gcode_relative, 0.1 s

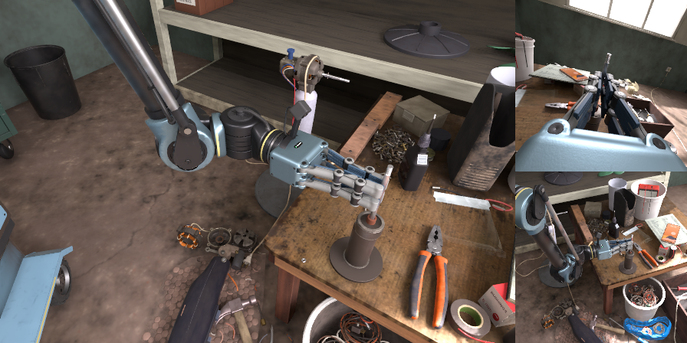R 52 -895 176, -76 -65 2, -65 76 0, 7. Camera -251 -660 530, 72 -15 -68, -20 -98 0

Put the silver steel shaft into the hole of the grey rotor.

G91 G1 X0.0 Y0.1 Z-6.9 A0.0 B0.0 C0.0 S5.8
